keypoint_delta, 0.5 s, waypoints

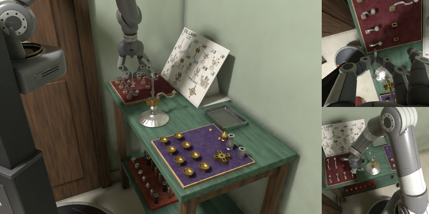R -136 556 1232, -2 99 14, 99 0 14, 0, tips 0 -13 176, 30 95 176, 0 10 178, -30 95 176. Base. Camera 712, 0 51 86, 100 1 0

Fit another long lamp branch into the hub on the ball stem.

R482497447517500510522500483t500519490i500500500m500473485r500500500 B500500500
